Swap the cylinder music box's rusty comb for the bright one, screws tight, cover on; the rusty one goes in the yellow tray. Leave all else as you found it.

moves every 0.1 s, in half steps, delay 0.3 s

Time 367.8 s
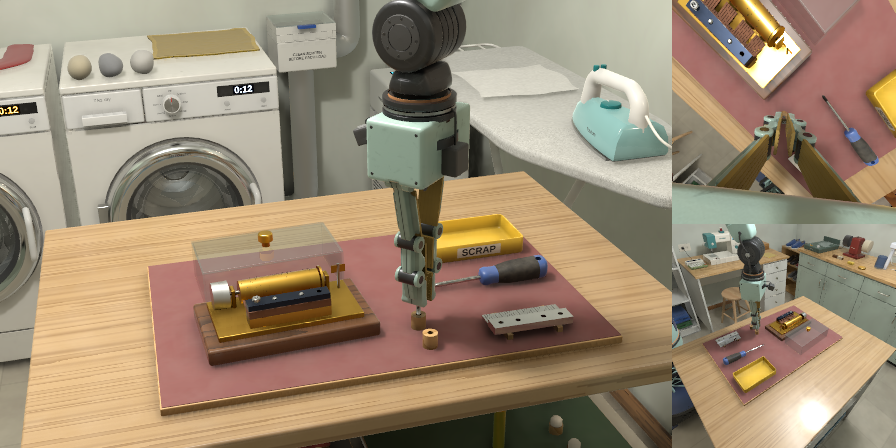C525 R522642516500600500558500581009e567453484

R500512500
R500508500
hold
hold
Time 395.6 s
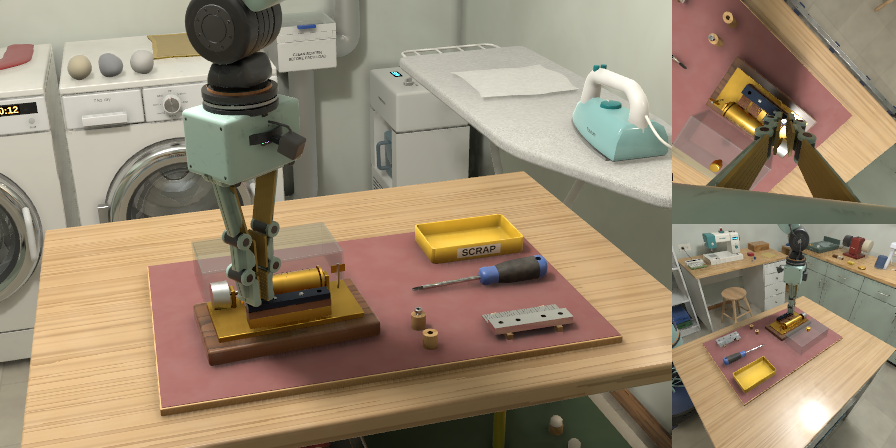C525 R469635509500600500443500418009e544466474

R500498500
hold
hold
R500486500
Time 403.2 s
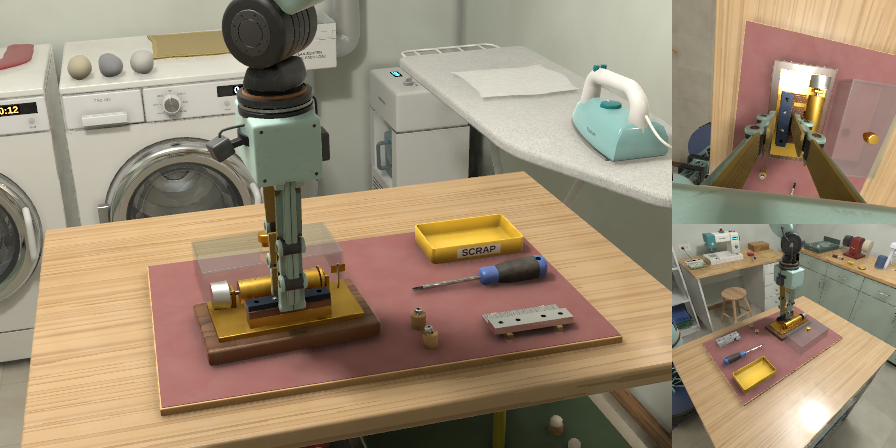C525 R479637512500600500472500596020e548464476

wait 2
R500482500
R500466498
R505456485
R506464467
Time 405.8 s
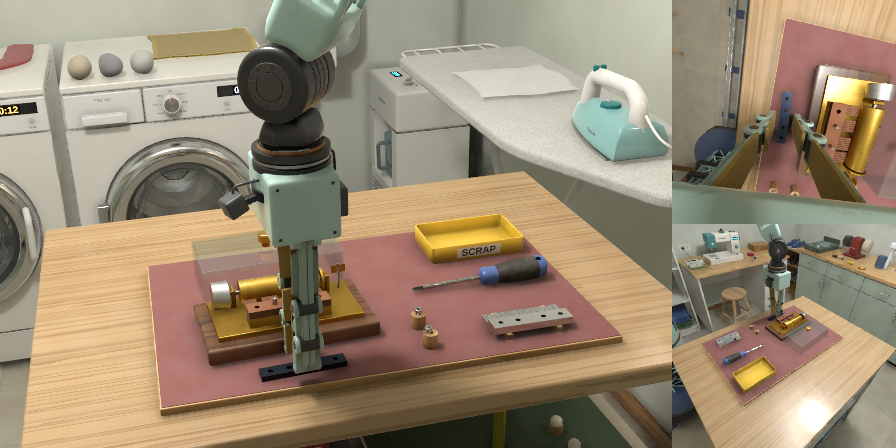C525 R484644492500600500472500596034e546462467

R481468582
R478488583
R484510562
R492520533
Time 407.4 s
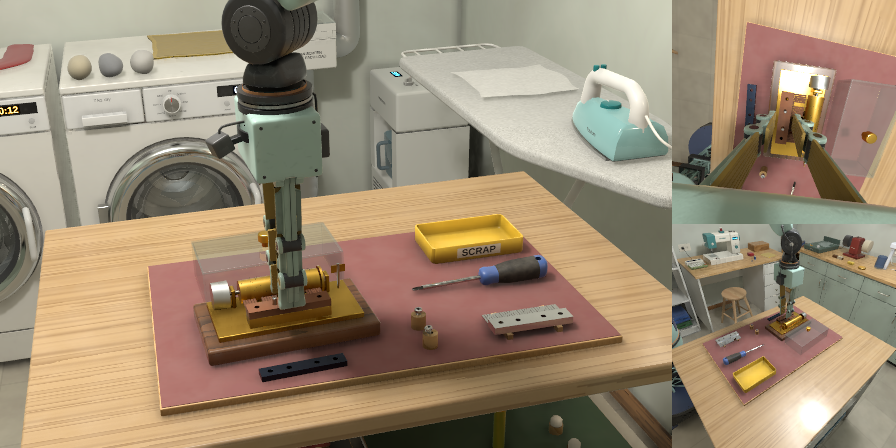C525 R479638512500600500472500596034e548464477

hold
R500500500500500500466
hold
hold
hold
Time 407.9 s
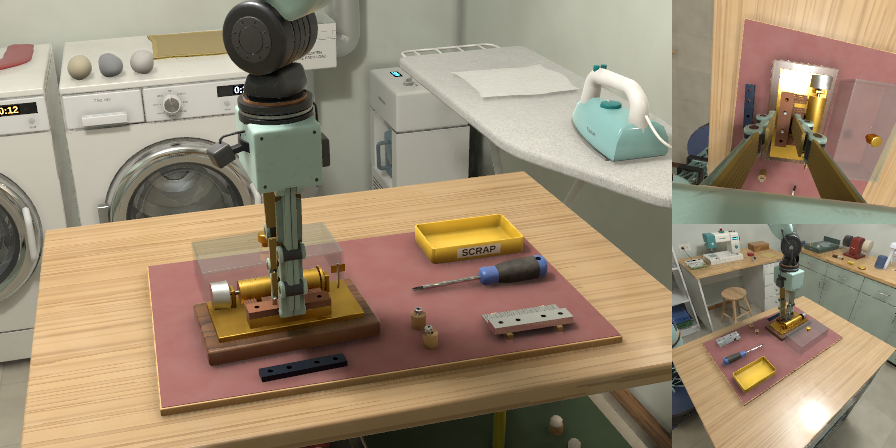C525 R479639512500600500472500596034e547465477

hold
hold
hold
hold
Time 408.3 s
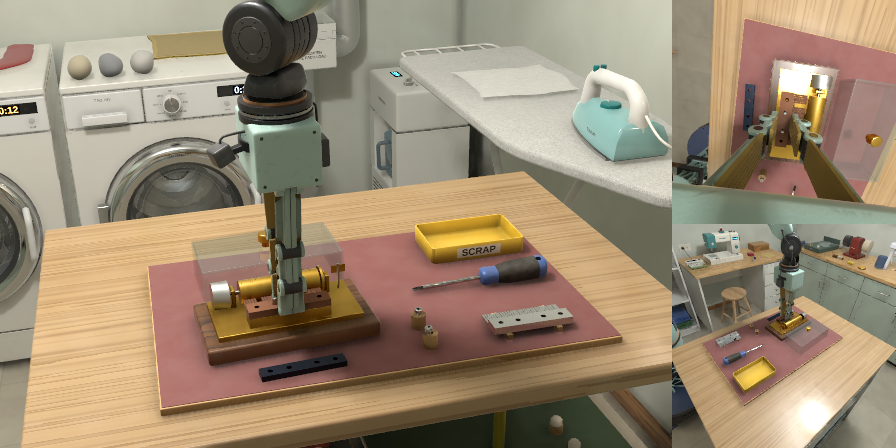C525 R479639512500600500472500596024e547465477

R500486500
R500468500
R502450502
R505442505
R522450522
R545466541
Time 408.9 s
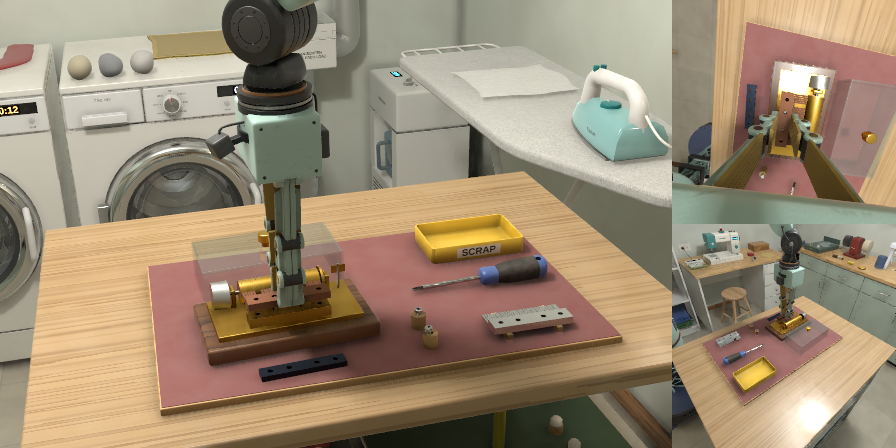C525 R479633512500600500472500596024e550462476

R565488563498502500500
R578504574
R581512578500502498500
R583514579502502498500
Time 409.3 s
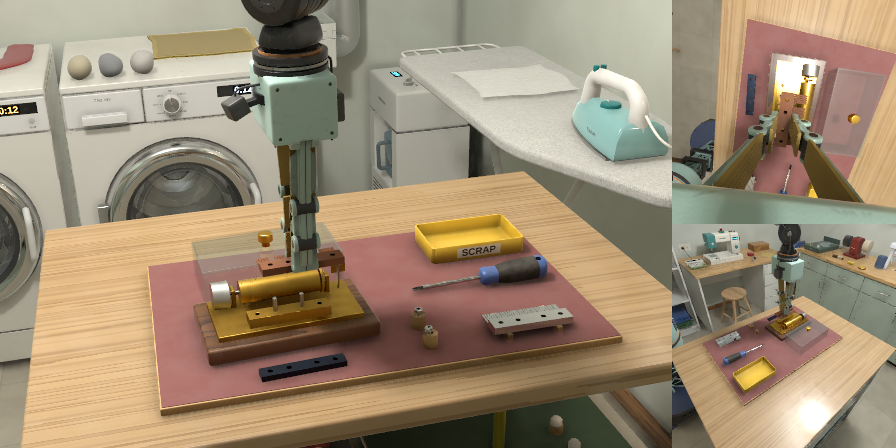C525 R490626522499600499472500596024e559456479

R581512578502504498500
R583512577
R583512579503502496500
R583514579503502496500
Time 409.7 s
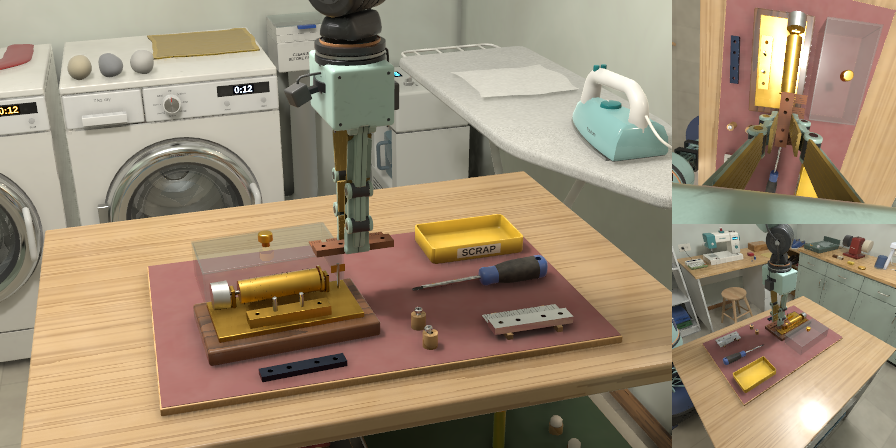C525 R506629537499600499474501597024e568455490

R583514579
R583514579503502496500
R583512579503504496500
R581512576
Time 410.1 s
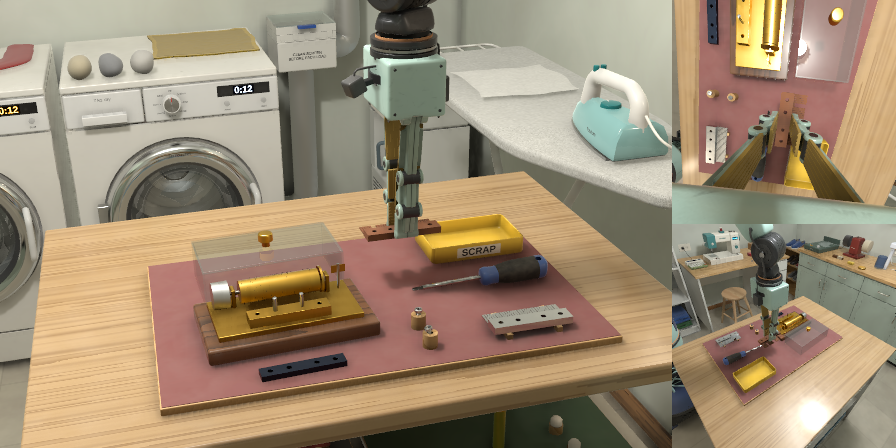C525 R526632556499600498475501597024e577456501

R574512571
R564514561504502499500
R541520540
R521522520
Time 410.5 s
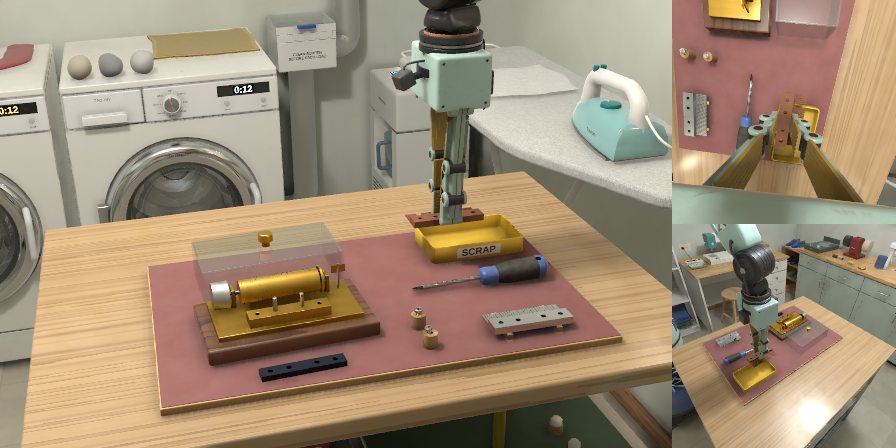C525 R541635570499600498477501597024e586458511

R505514505503500496500
hold
hold
hold
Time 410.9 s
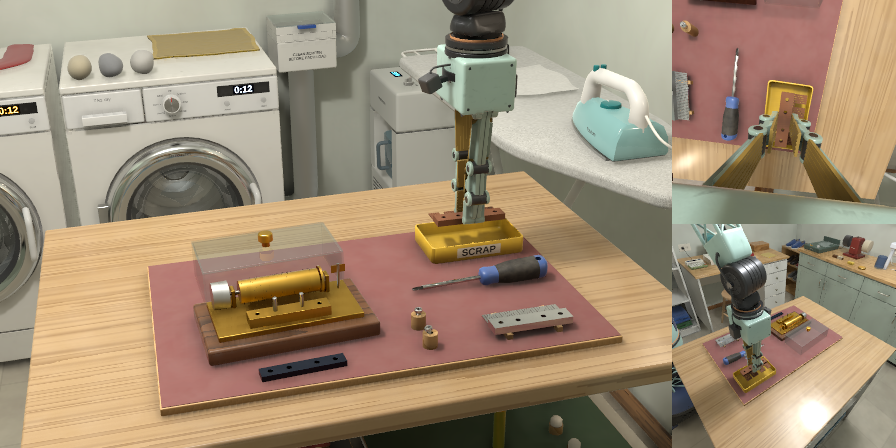C525 R547639575499600500478500598024e588461516

R500500500
hold
R500502500
R500512500
R500524500
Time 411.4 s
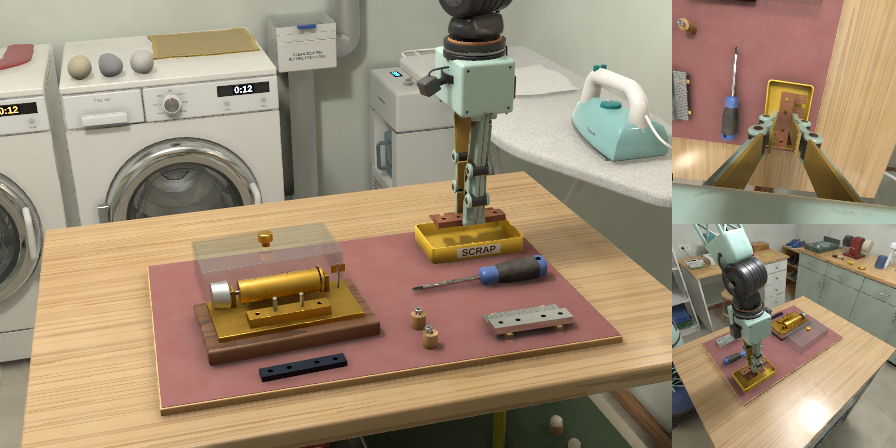C525 R547639575500600500478500597024e587461516

R500536500
R500542500
R500534500
R500522500500500500510
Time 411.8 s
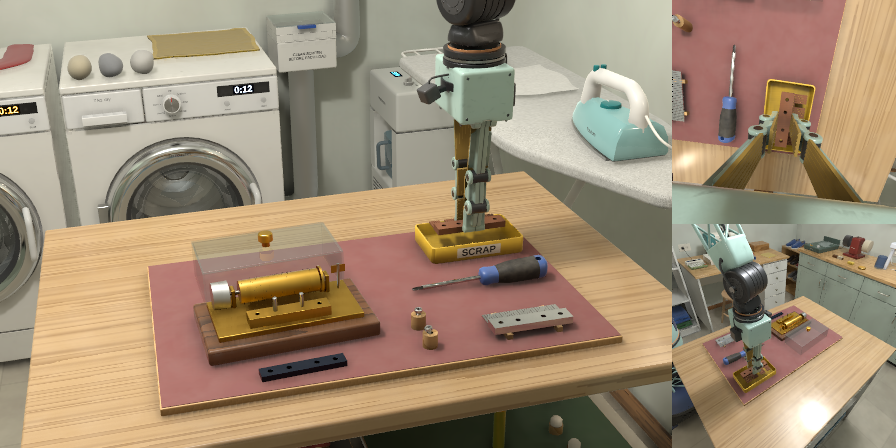C525 R547644575500600500478500597024e586463518

hold
R500502500
hold
hold
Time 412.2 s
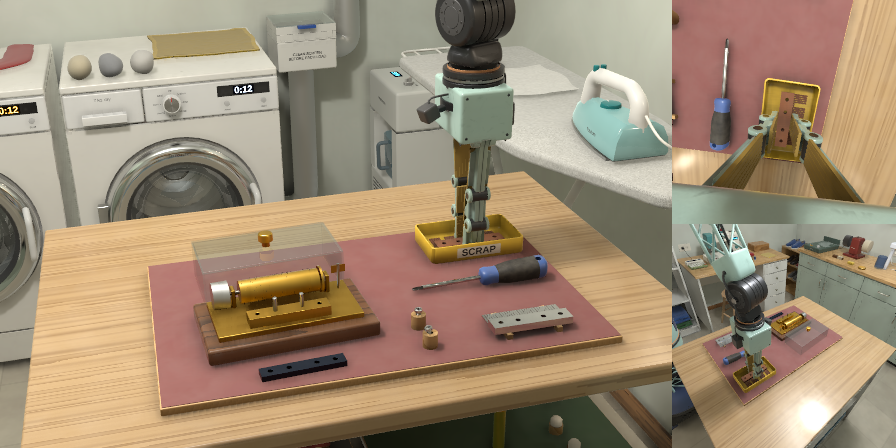C525 R547649575500600500478500597033e584467521

hold
hold
R500486500
R501472496
R504458480
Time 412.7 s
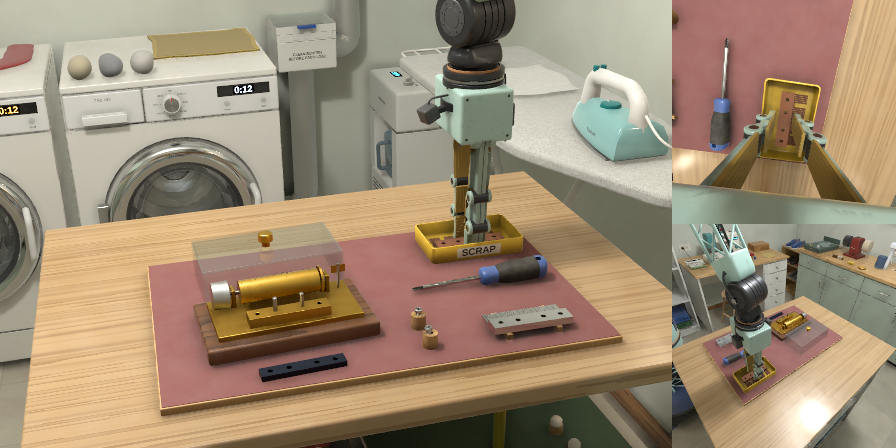C525 R547649575500600500478500597034e584467521

R508458459
R514468425
R518488402
R520500392
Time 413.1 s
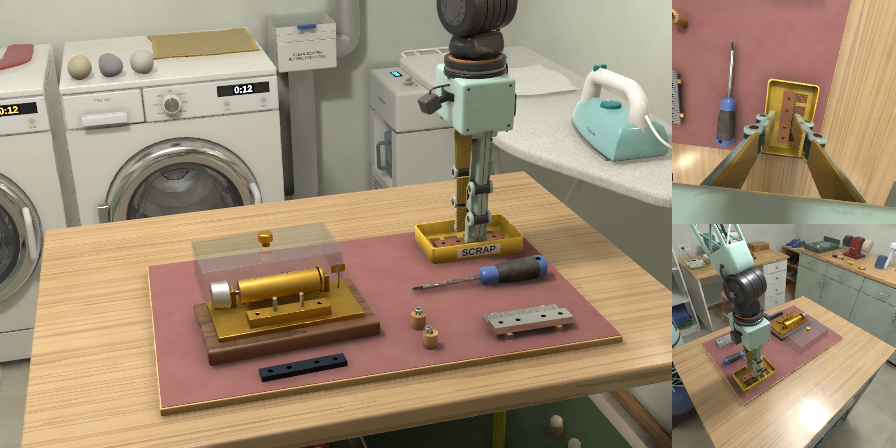C525 R548642571500600500478500598034e587460515

R523500390
R523498390
R523498390
R521500390
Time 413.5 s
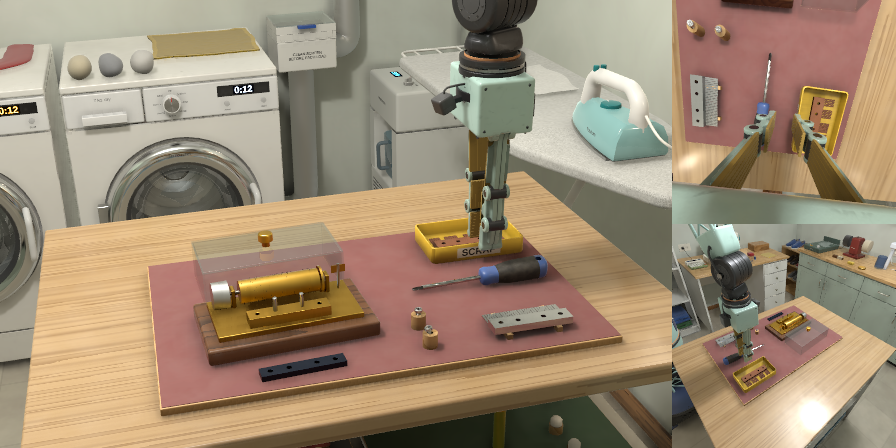C525 R552640552500600501478499598034e588452503

R520502392
R521502400
R519504412
R511510443
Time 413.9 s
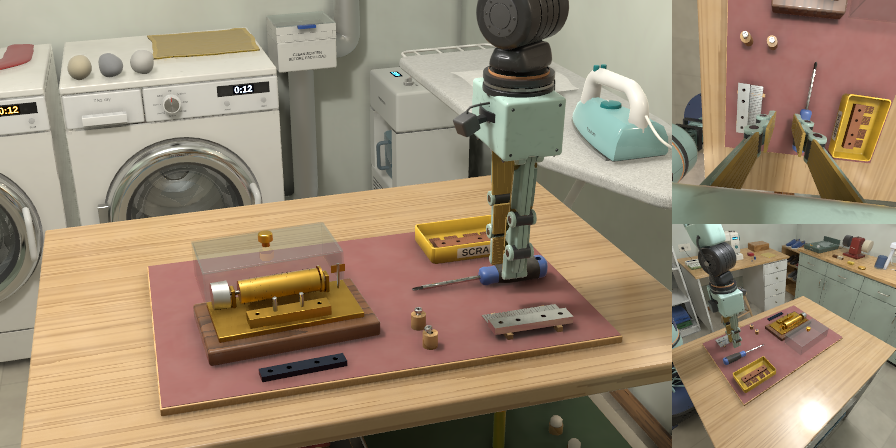C525 R556640528500600502478498597034e587446491

R505518472
R503516493
hold
hold
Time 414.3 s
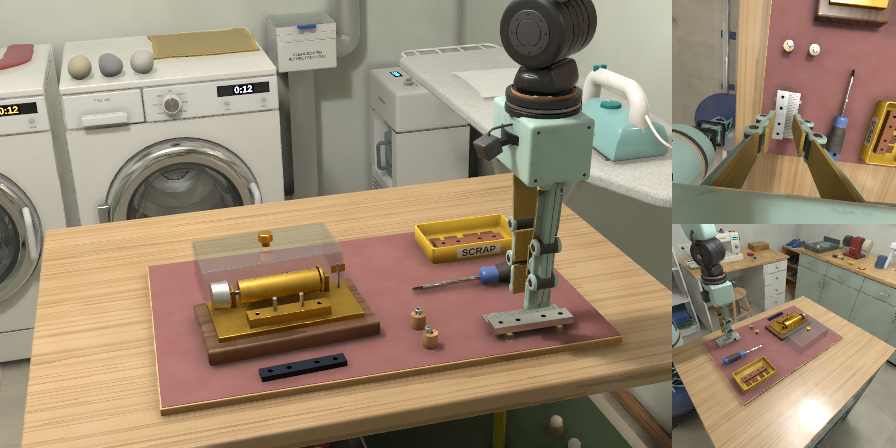C525 R559641512500600502478498597034e585445486

hold
R500502500
hold
hold
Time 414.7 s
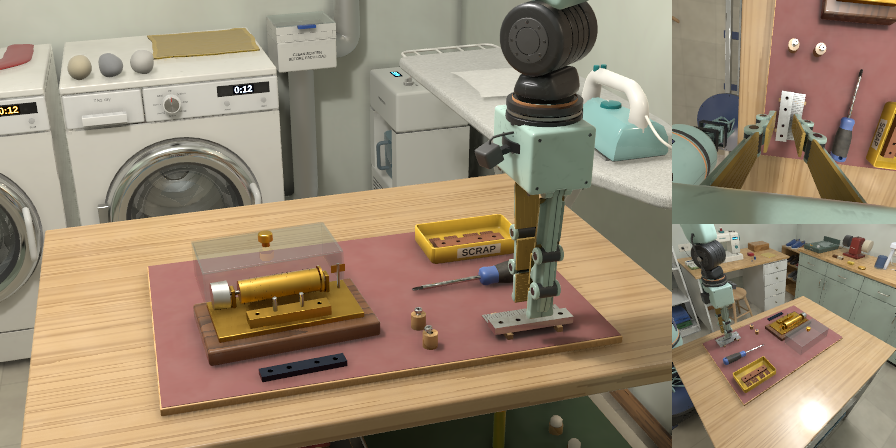C525 R559643512500600500478500597034e584445488

hold
R500512500
R500522500
R500526500
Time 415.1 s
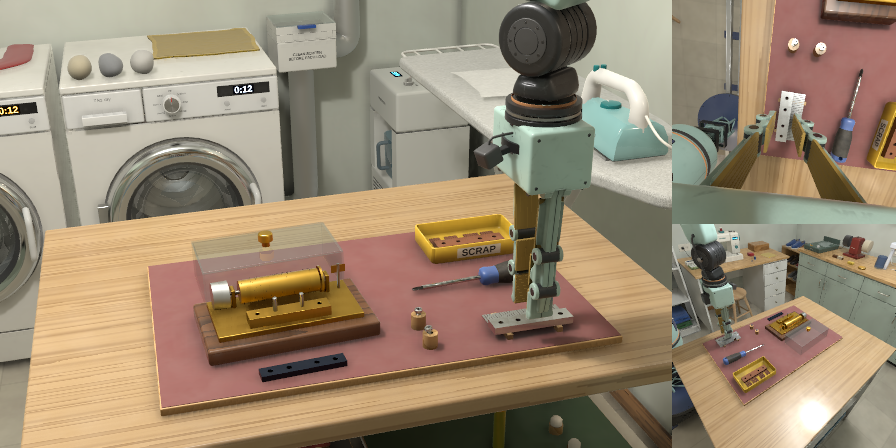C525 R559643512500600500478500597034e584446488

R500522500
R500512500
hold
hold
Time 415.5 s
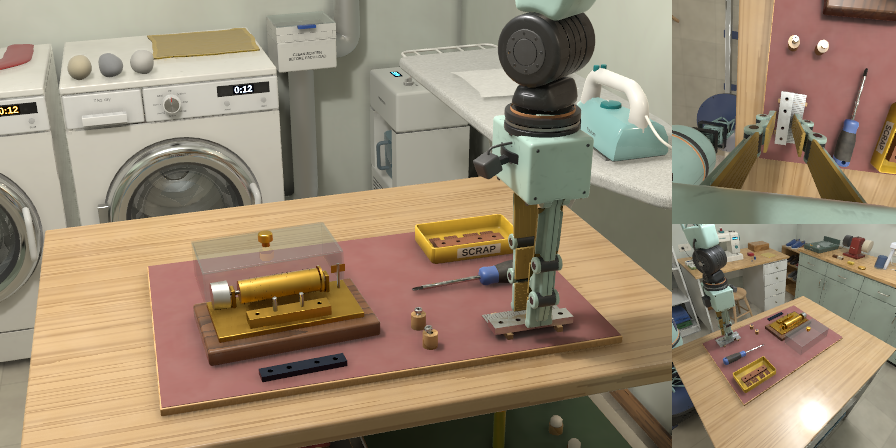C525 R559647512500600500478500597034e581449491

R500500500502500500466
hold
R500500500
hold
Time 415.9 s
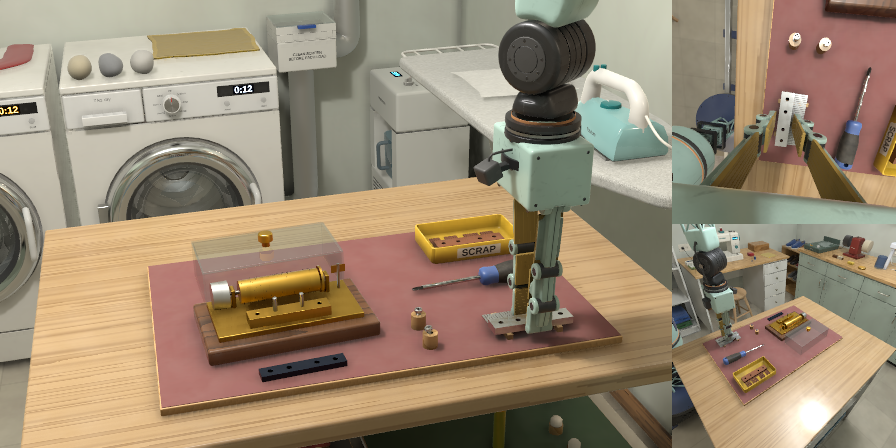C525 R559648512500600500478500597034e580449491

hold
hold
hold
hold
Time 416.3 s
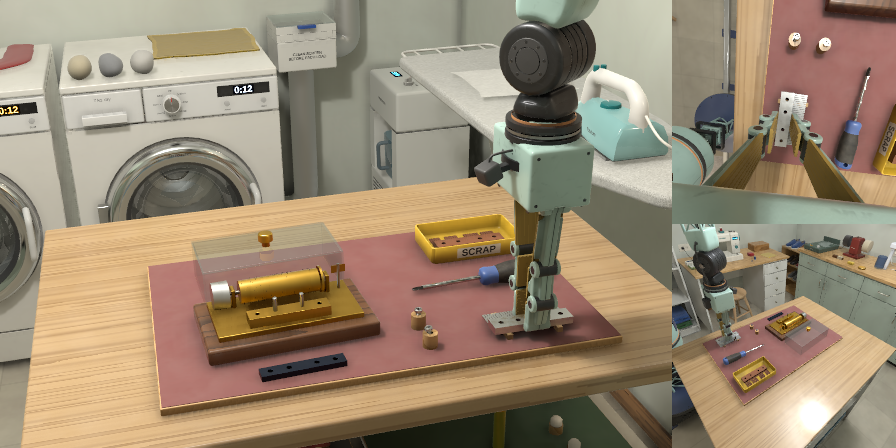C525 R559648512500600501478499597024e580449491

R500486500
R496470499
R486448499
R467436500
R435448500498498500500
R402468500
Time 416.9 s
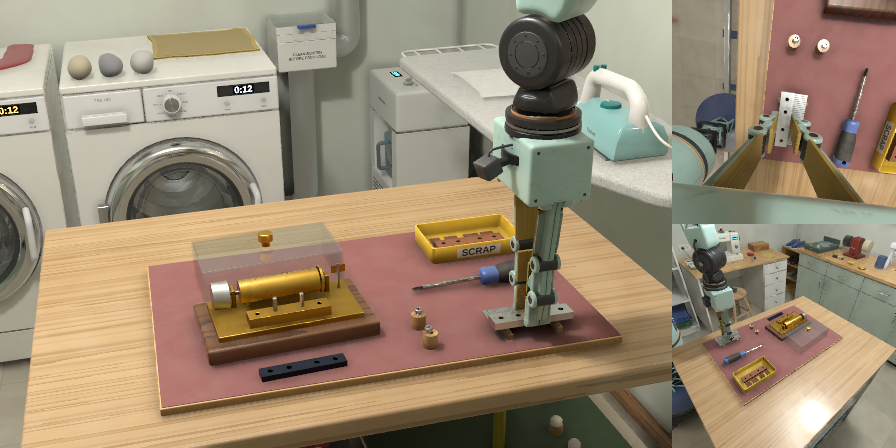C525 R559644512500600501478499598024e584445487

R386482501
R386482499500496502500
R386484499
R386484499501498506500
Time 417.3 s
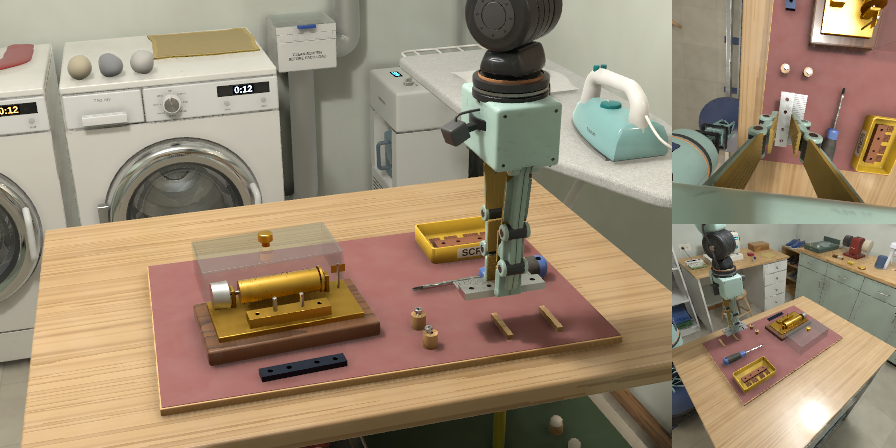C525 R543634512502600500477501597024e580444479

R387482497501498506500
R386482499
R386482499499498506500
R386484499499496506500
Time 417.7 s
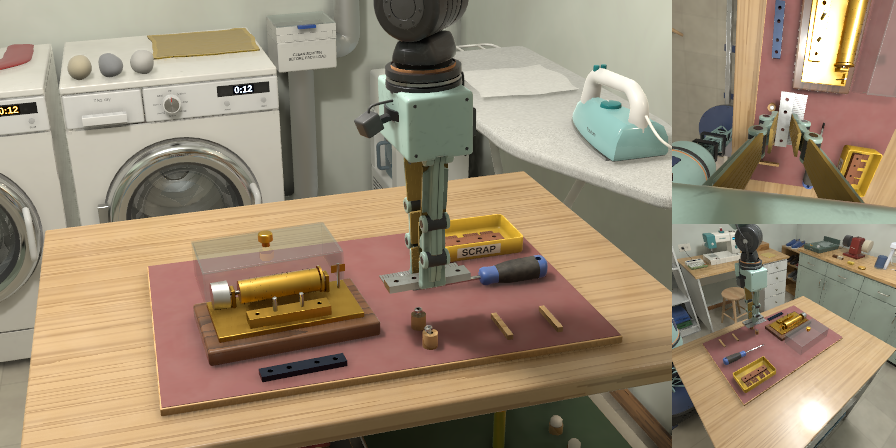C525 R519630512502600500475500597024e570448476

R390486500
R398490499501498504500
R421508499501498504500
R447526500
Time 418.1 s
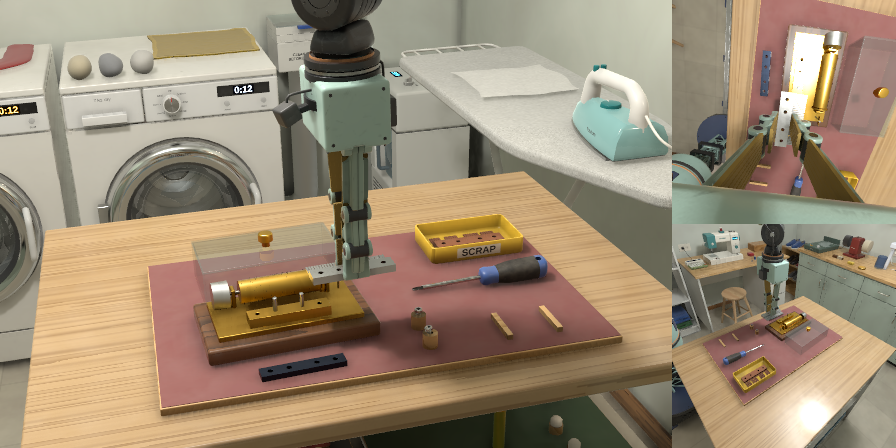C525 R495626512502600500473501596024e560454474

R473534501
R492532500
R502520500
hold
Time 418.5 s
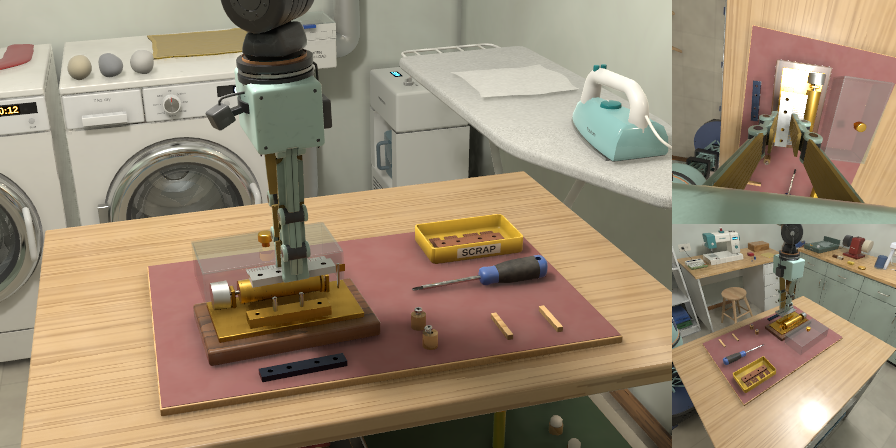C525 R479629512502600500472500596024e551461475

hold
R500500500
hold
hold
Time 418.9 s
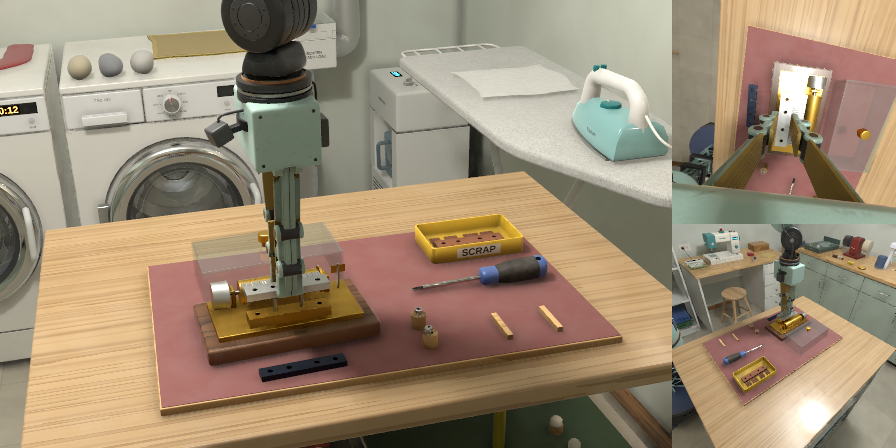C525 R479633512500600500472500596024e551461475

hold
R500500500
R502502500
R502506500
R500508500
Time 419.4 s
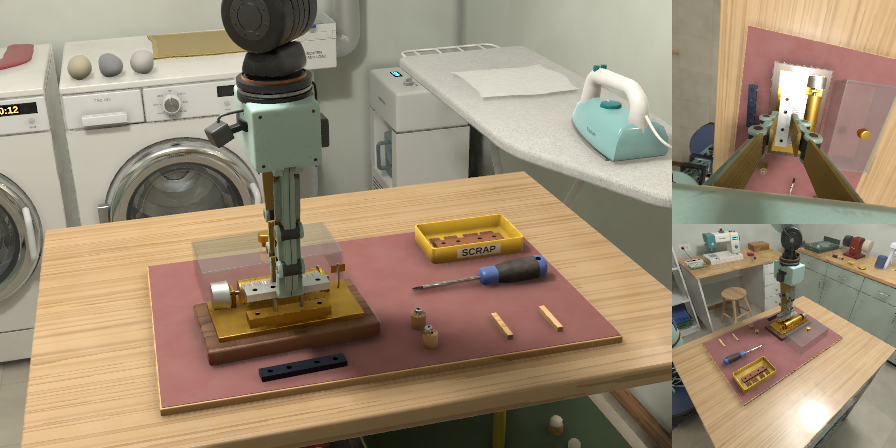C525 R479633512500600500472500596024e551461476

R500510500
R500512500
R500514500500498500500
R500514500
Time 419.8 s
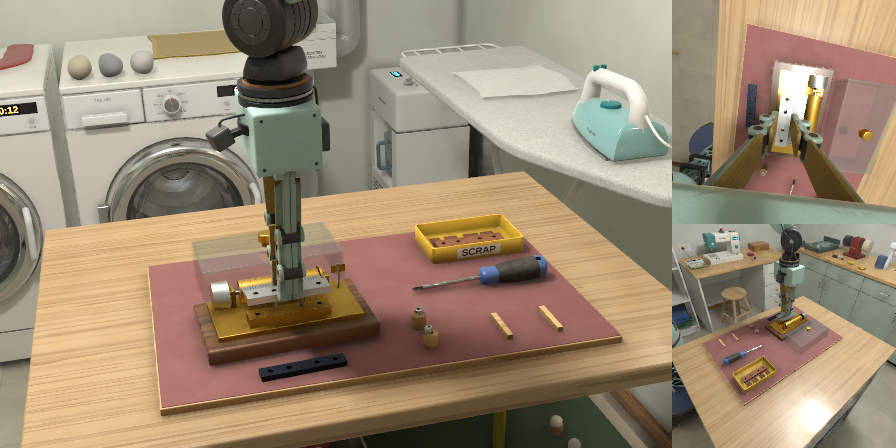C525 R479635512500600500472500596024e550462476

R500512500
R500510500
R500506500
R500504500
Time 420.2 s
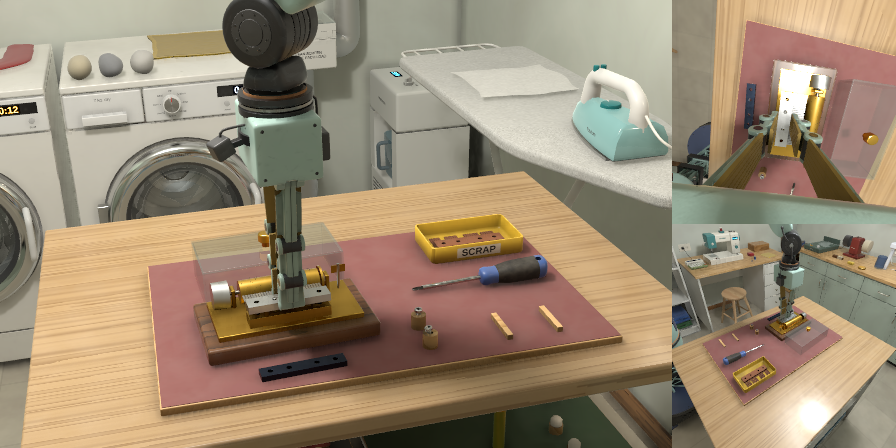C525 R479638512500600500471500596024e548464477

hold
hold
R500502500500500500510
hold
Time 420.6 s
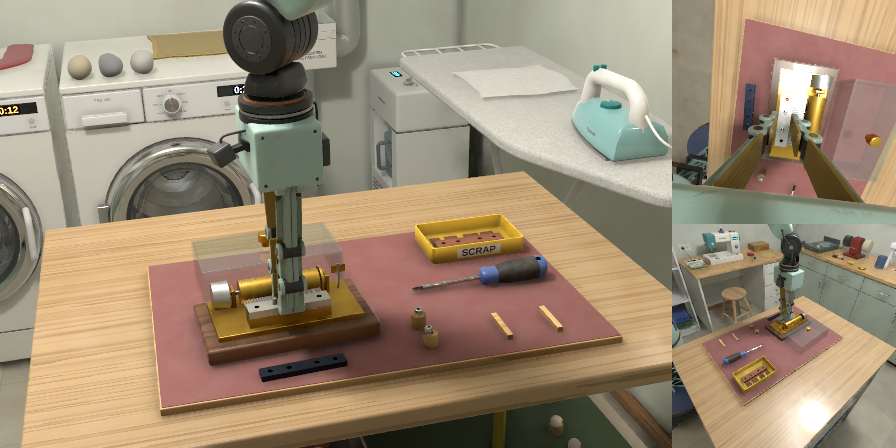C525 R479639512500600500471500596024e548465477

hold
hold
R500496500
R500486500
R500472498
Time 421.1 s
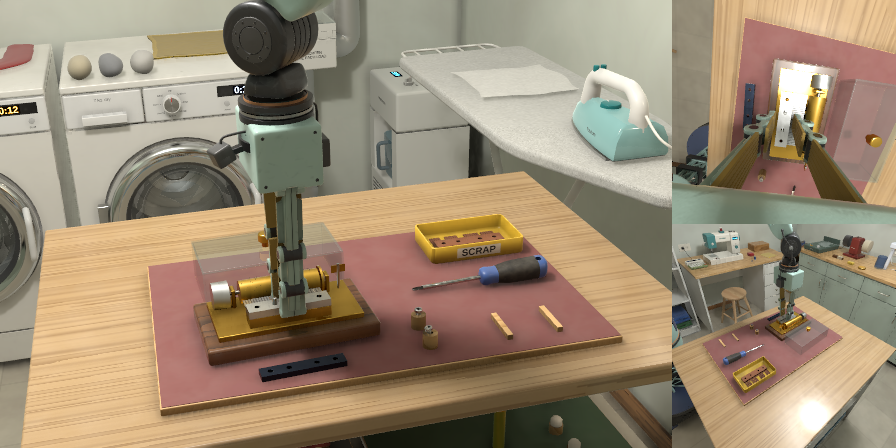C525 R479639512500600500471500596034e547465477

R503454484
R508446467
R516468438
R519502418
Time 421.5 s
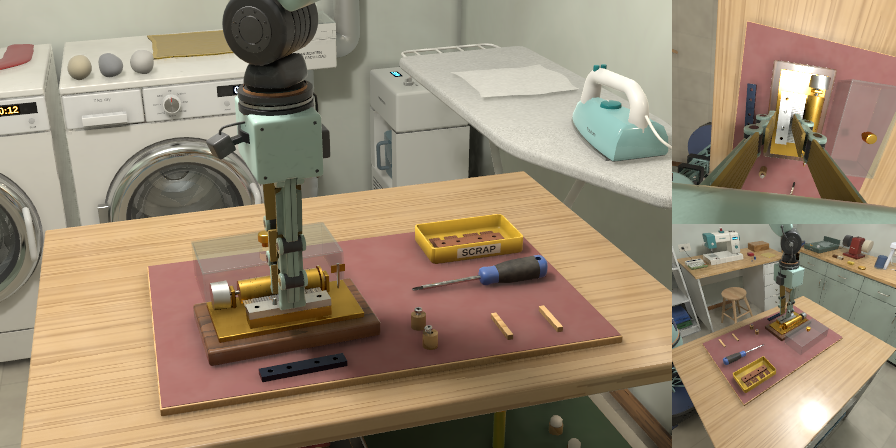C525 R480634511500600500471500596034e550461475

R519530422
R515538444
R508550471
R502556488
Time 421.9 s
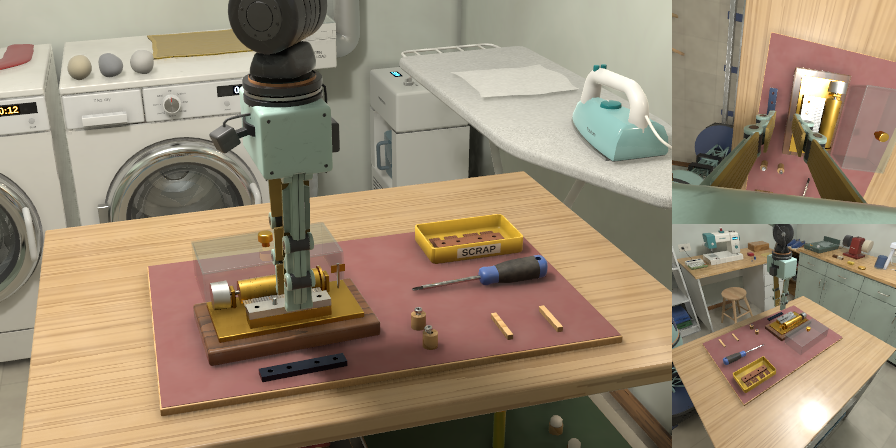C525 R483632496499600501471499596034e553456466

R500550498
R502534500498502500500
R502516500
hold
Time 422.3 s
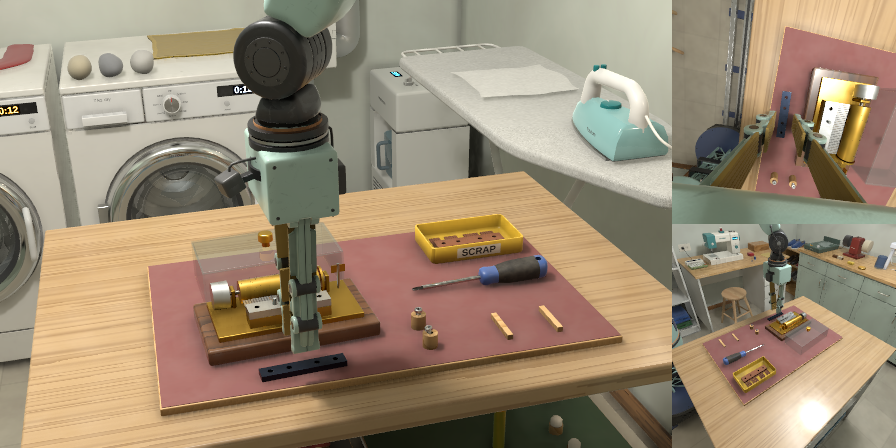C525 R484643492500600500471500596034e546461466

R500502500
hold
hold
hold
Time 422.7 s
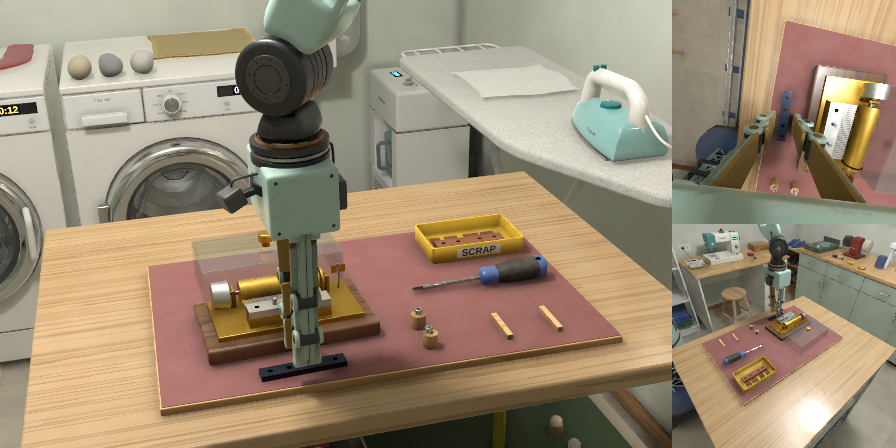C525 R484645492500600500472500596034e545463467

R500510500
R500522500
R500528500
R500522502
R500512500
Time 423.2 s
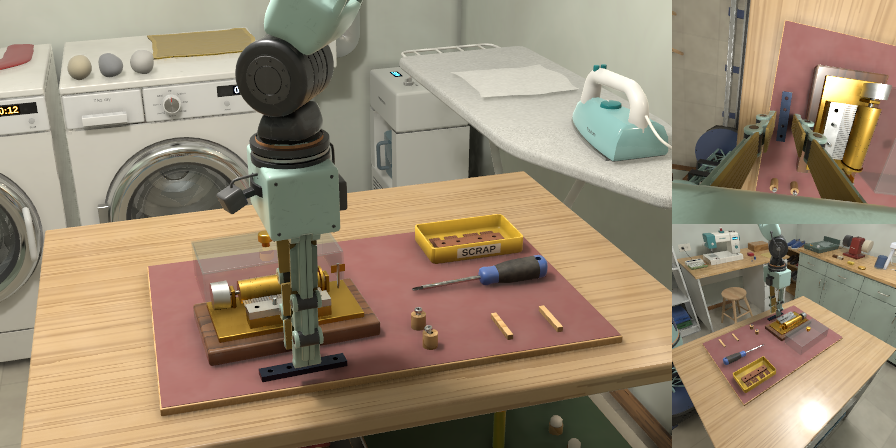C525 R484647492500600500472500596034e544464468

R500504500
hold
R500500500500500502466
hold
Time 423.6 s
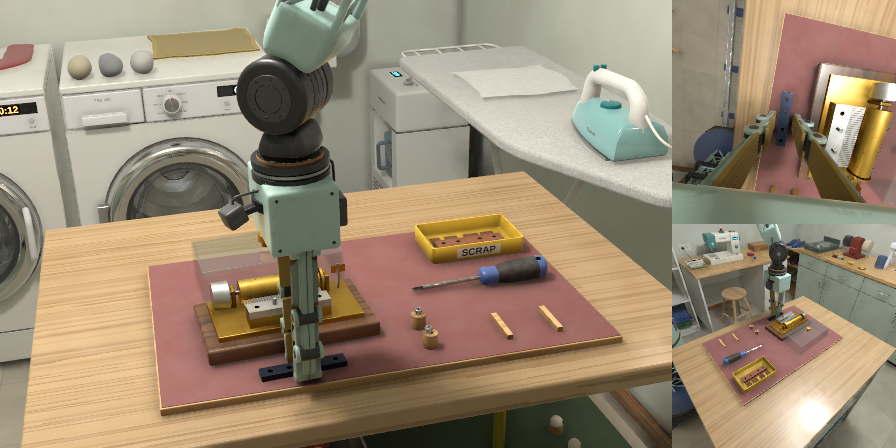C525 R484651492500600500472500596034e542466469

hold
hold
hold
hold
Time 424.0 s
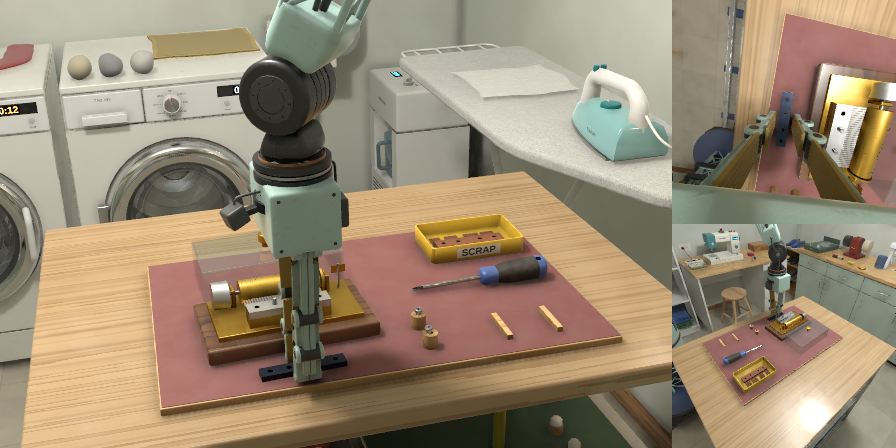C525 R484651492499600500472500596022e542466469

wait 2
R500484500
R499464504
R497438514
R492422531
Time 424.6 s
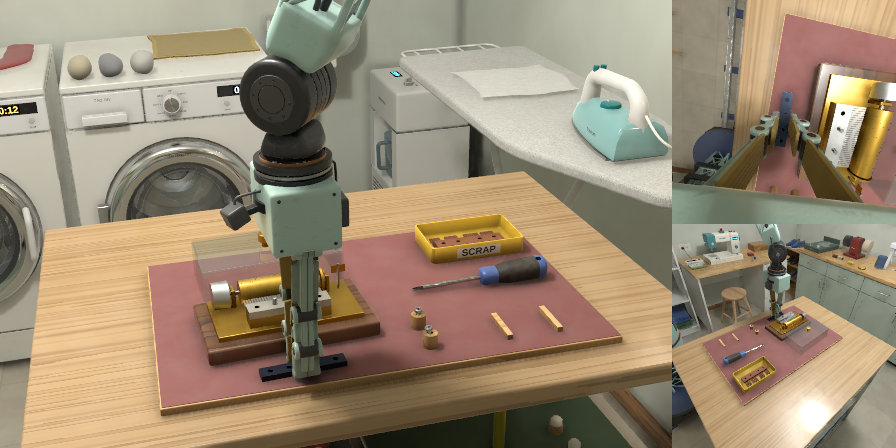C525 R484650492499600500472500596019e543465468

R485418558
R479430579
R479460579500500498500
R484488562
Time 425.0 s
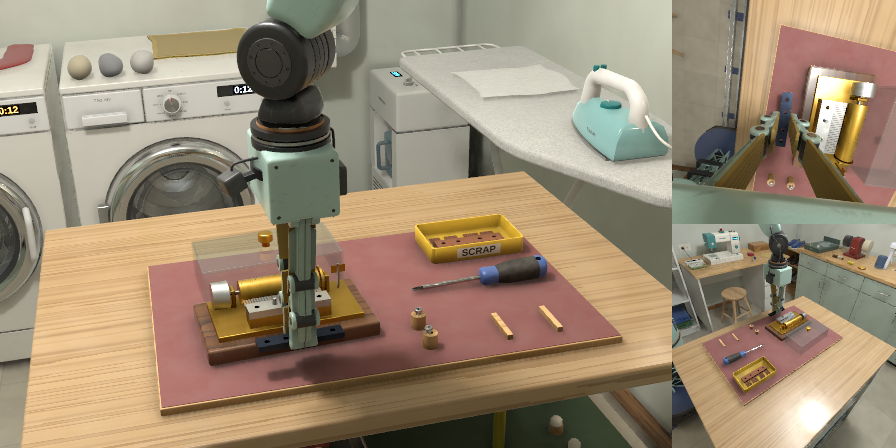C525 R483636496499600500472500596019e551458469

R491516535
R498530512
R498522502
R500508500
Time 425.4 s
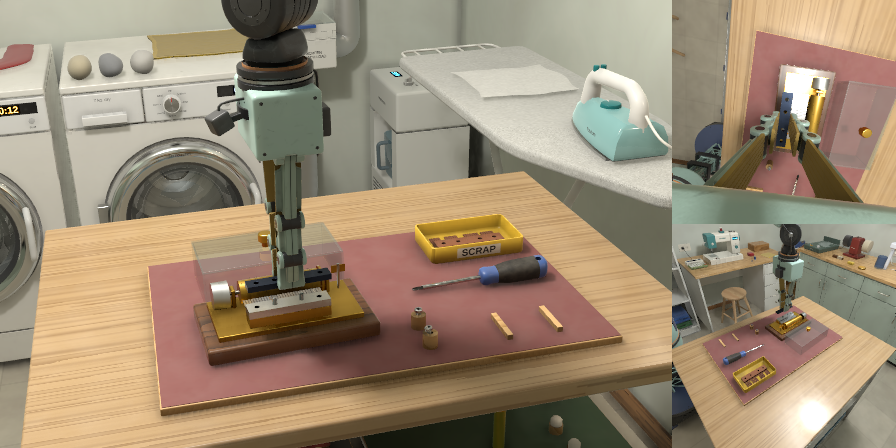C525 R479630512500600499472501596019e552460475

hold
R500502498
hold
hold
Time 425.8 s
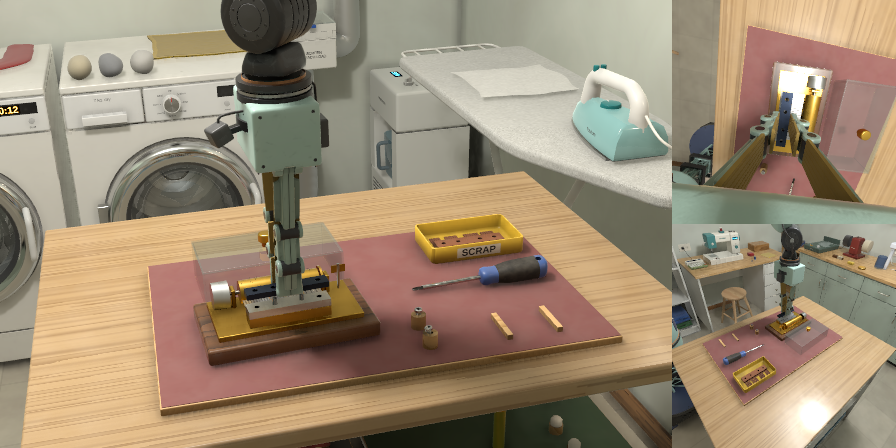C525 R479633512500600500472500596019e551461476

hold
R500500500
R500504500
R500506500500498500500
R500508500
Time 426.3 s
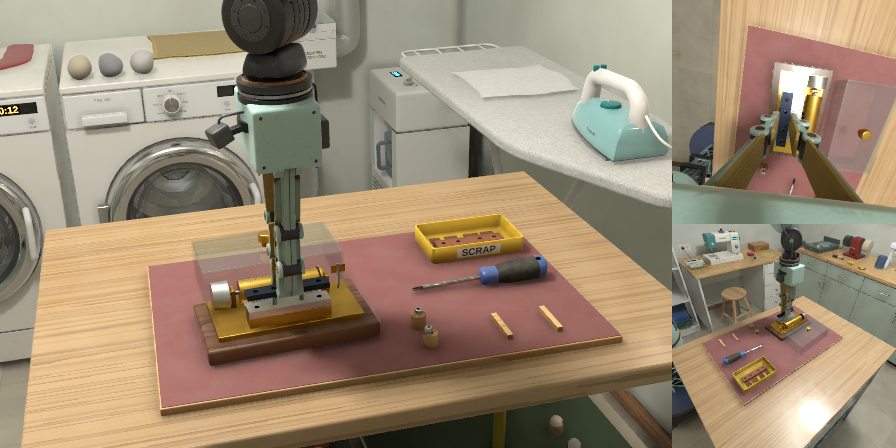C525 R479633512500600500472500596019e550462476

R500510500
R500512500
R500512500
R502508500
